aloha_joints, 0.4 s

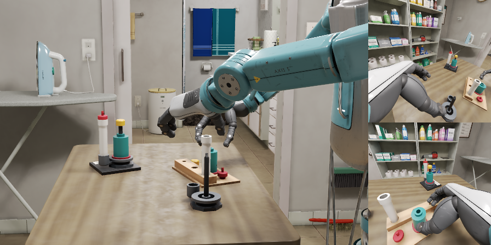R joints 30 59 -63 128 -3 -50 119, 436 -154 803, 23 60 -76, 94 -35 0, 60, tips 15 10 124, 21 84 125, 4 84 125. L joints 62 76 -72 116 98 -24 31, 466 207 912, -12 -70 -71, -99 16 1, 83, tips 15 2 124, 21 -96 126, 4 -96 126. Torso joints 265. Base. Camera 417 1245 1136, 7 -98 -20, -100 -7 0
[1.081, 1.318, -1.258, 2.023, 1.703, -0.426, 0.536, 0.87, 0.015, 0.002, 0.124, 0.021, -0.096, 0.126, 0.004, -0.096, 0.126, 0.531, 1.022, -1.108, 2.236, -0.056, -0.869, 2.077, 0.62, 0.015, 0.010, 0.124, 0.021, 0.084, 0.125, 0.004, 0.084, 0.125, 0.265, 0.000, 0.000, 0.000]

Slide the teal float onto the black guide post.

[1.081, 1.318, -1.259, 2.022, 1.703, -0.426, 0.535, 0.87, 0.015, 0.002, 0.124, 0.021, -0.096, 0.126, 0.004, -0.096, 0.126, 0.528, 0.982, -1.113, 2.200, -0.072, -0.869, 2.069, 0.53, 0.015, 0.015, 0.124, 0.021, 0.079, 0.125, 0.004, 0.079, 0.125, 0.265, 0.000, 0.000, 0.000]
